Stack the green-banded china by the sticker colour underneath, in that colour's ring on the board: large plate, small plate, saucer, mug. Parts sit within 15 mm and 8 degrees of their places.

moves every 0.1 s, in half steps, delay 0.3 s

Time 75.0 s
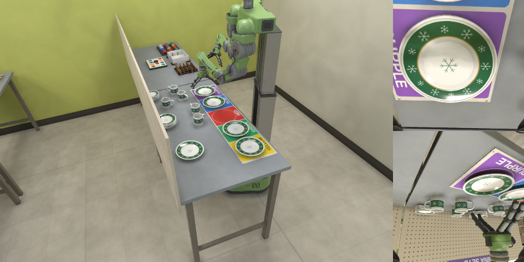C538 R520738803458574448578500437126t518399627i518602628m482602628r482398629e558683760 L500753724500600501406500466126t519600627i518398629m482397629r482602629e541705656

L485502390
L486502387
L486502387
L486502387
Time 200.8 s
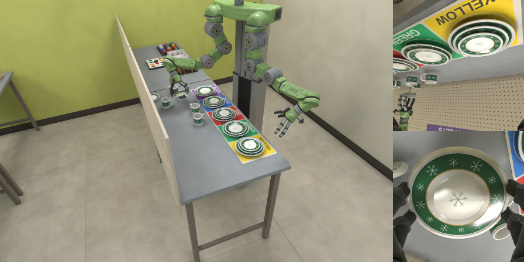C538 R459742680523596483596475490106t518438648i518560647m482560647r482439647e514700723 L609738558435574514479500402126t519601627i518398629m482398628r482602629e611684615

R585506429502490506500
R585506429501488504500
R584506428501488504500
R585506429502488506500
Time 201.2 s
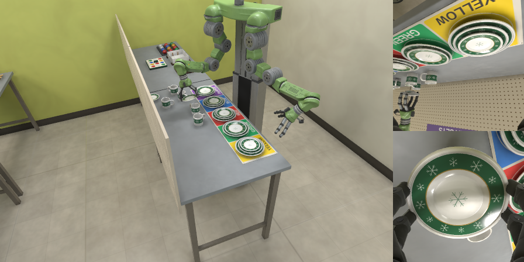C538 R475744666519597486598481497106t518438648i518560647m482560647r482439647e519705723 L609738558435574514479500402126t519601627i518398629m482398628r482602629e611684615

R586506428500488507500
R585506427500488507500t500505501m501488502
R585504427502488506500
R585504427502488506500
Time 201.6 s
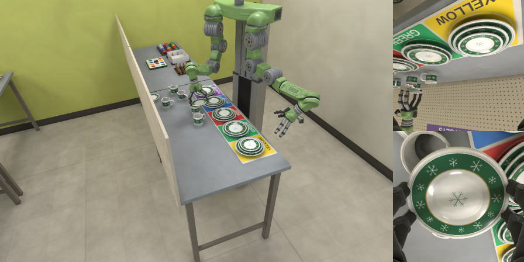C538 R494745650515598490599485506106t518438648i518560647m482560647r482439647e520708720 L609738558435574514479500402126t519601627i518398629m482398628r482602629e610684615

R585504427501488504500
R586504428501488504500
R586504428502488506500
R585504427502488506500
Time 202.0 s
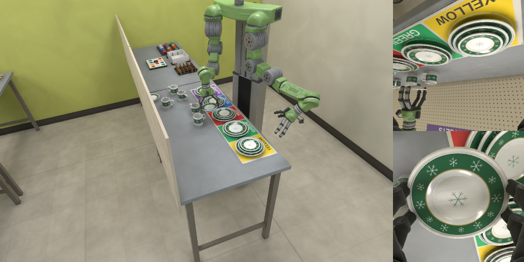C538 R514747632509599493598492515106t518438648i518560647m482560647r482439647e522709707 L609738558435574514479500402126t519601627i518398629m482398628r482602629e610684615

R585504427502488506500
R586504428502488506500
R585506429502490506500i501488502m501488502r501517503
R577520435501490504500
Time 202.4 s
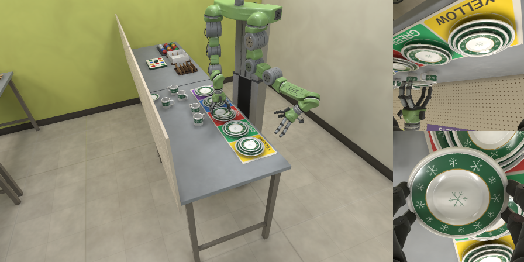C538 R533749616505600497597496524106t518438648i518560647m482560647r482439647e527706691 L609738558435574514479500402126t519601627i518398629m482398628r482602629e610684615

R564538445501490504500
R542552465m501488502r501517502
R520554483m501488502r501517502
R505546497m501488502r501517502
